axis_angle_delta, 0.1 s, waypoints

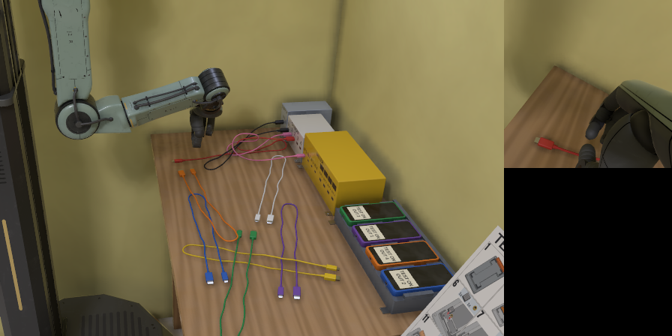R 368 157 55, -10 -2 -99, 12 99 -3, 1, tips 22 42 129, 25 71 131, 8 52 89, -13 48 80. Base. Camera 158 -1333 830, 22 84 -49, 97 -22 5

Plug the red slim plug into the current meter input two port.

position: -1.3 -0.1 -1.0; rotation: 0.00 0.01 1.00 9.0; gripper: 0.1; thumb: 0.0 0.0 0.0; index: 0.0 0.0 0.0; middle: 0.0 0.0 -0.1; ring: 0.0 0.0 0.0
base: 0.0 0.0 0.0
